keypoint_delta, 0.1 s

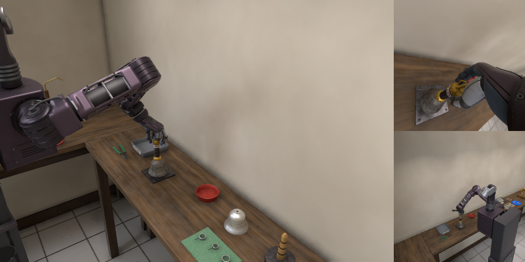R -159 608 1092, -1 100 0, 99 1 -12, 34, tips 13 16 104, 20 63 105, 5 62 105, -8 33 54, -18 33 49. Base. Camera 768, 1 46 89, 100 -1 0

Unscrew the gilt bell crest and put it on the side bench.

R500498500507501526496500472t500500500i500500500m500500500r500500502l500500500
